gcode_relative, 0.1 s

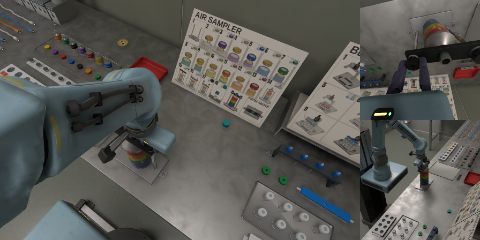R 420 49 209, 1 0 -100, -6 100 0, 27. Base. Camera 285 -125 664, 45 26 -86, 55 -83 4

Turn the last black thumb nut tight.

G91 G1 X2.5 Y-0.9 Z0.0 A0.2 B0.0 C-11.4 S23.4
